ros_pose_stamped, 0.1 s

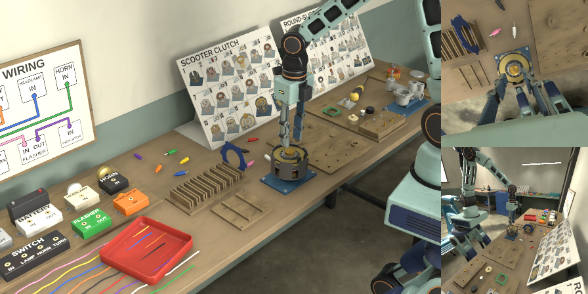R 436 25 966, 0 0 -100, -19 -98 0, 42. Base. Camera -227 1211 1778, 52 -67 -53, -80 -60 -2
pose: {position: {x: 0.4364, y: 0.0250, z: 0.9658}, orientation: {x: -0.996, y: 0.093, z: -0.002, w: 0.000}}
gripper: {position: 0.0416}
base: {forward: 0.0000, left: 0.0000, turn_left: 0.000}

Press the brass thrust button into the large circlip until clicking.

pose: {position: {x: 0.4256, y: 0.0266, z: 1.0069}, orientation: {x: -0.996, y: 0.093, z: 0.000, w: 0.000}}
base: {forward: -0.0001, left: -0.0002, turn_left: 0.000}
